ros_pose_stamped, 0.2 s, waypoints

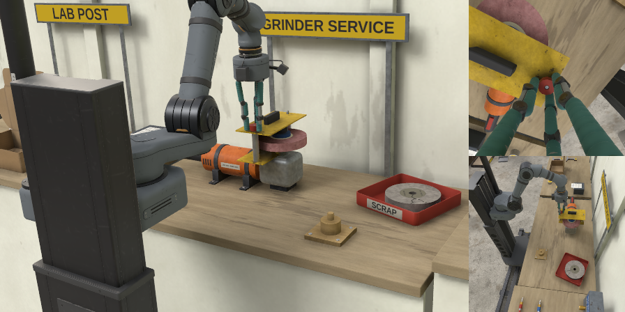R 554 -10 222, 0 0 -100, -36 -93 -1, 28. Camera -927 -972 753, 77 54 -33, 55 -83 -6
pose: {position: {x: 0.5540, y: -0.0096, z: 0.2222}, orientation: {x: -0.983, y: 0.181, z: -0.001, w: 0.003}}
gripper: {position: 0.0278}

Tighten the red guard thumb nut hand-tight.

pose: {position: {x: 0.5540, y: -0.0096, z: 0.2225}, orientation: {x: -0.837, y: 0.547, z: -0.002, w: 0.002}}
gripper: {position: 0.0239}
